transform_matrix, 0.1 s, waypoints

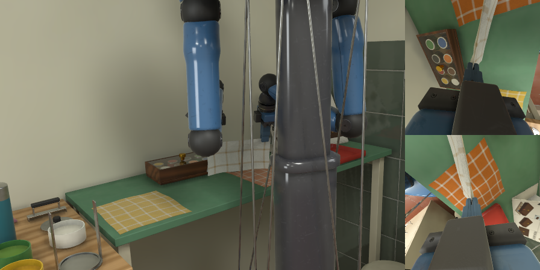R 350 -73 160, 30 -2 -95, 95 -5 30, 2. L 363 131 161, 29 -2 -96, -96 5 -29, 2. Base. Camera -1096 500 537, 95 -22 -22, -23 -97 -6
right matrix: 0.054 0.953 0.299 0.350 0.999 -0.052 -0.016 -0.073 0.000 0.299 -0.954 0.160; gripper: 0.002
left matrix: -0.057 -0.955 0.290 0.363 -0.998 0.053 -0.022 0.131 0.005 -0.291 -0.957 0.161; gripper: 0.002
base: 0.000 0.000 0.000

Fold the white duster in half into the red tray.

right matrix: 0.055 0.954 0.294 0.351 0.999 -0.053 -0.014 -0.073 0.002 0.295 -0.956 0.160; gripper: 0.000
left matrix: -0.058 -0.959 0.279 0.363 -0.998 0.055 -0.018 0.131 0.002 -0.280 -0.960 0.161; gripper: 0.000
base: 0.017 -0.019 -0.337
